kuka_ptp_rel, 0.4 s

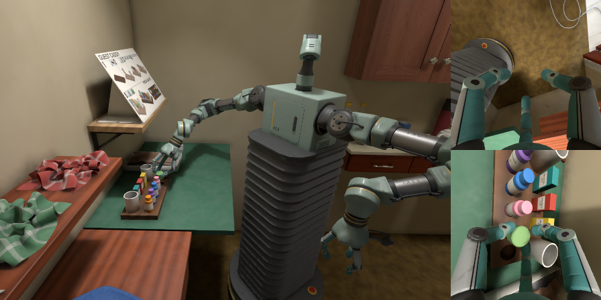R joints 32 69 -48 115 60 -62 118, 519 -373 897, 63 9 -78, 50 -80 32, 34, tips 0 -29 146, 16 9 144, -24 14 146. L joints 23 96 -51 138 95 -79 -50, 245 416 905, 0 0 -100, 50 87 0, 60, tips 0 38 146, 33 -19 146, -33 -19 146. Torso joints 411. Base. Camera 857 648 1511, -52 -74 -43, -82 57 4

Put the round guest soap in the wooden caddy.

R: PTP_REL {A1 -1.72, A2 -1.28, A3 -0.21, A4 -1.71, A5 -2.60, A6 1.95, A7 -0.51}
R: GRIP(19.2)
L: GRIP(59.8)
